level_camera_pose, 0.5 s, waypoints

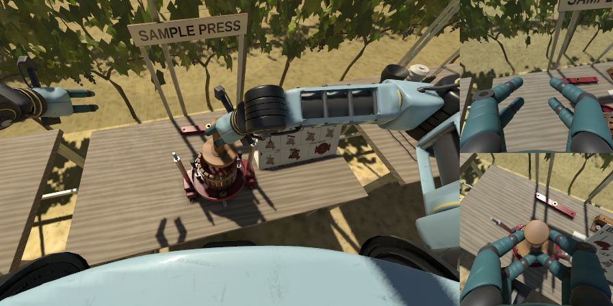R -23 391 307, -37 82 45, 77 0 64, 30, tips 19 -22 131, 19 23 131, -19 7 126, -19 -7 126. L -420 345 381, -4 64 76, 100 0 5, 40, tips 19 28 131, 19 -28 131, -19 -28 131, -19 28 131. Base. Camera 780, 0 86 52, 100 0 0
R494598327463582545577500564030t500500500i500500500m500500500r500500500 L395586345496564576600500505040t500500500i500500500m500500500r500500500 B500500500

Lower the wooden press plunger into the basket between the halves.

R491606326461581544575500566014t500514496i500477492m500496498r500503499 Lt500499500
